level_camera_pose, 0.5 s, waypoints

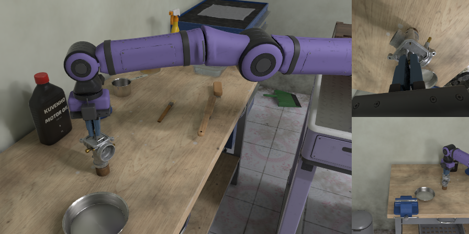R -216 469 664, -1 100 0, 99 1 15, 5. Camera 622, 0 55 84, 100 1 0
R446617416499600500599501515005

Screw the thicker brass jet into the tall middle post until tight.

R446617416499600500599501515051
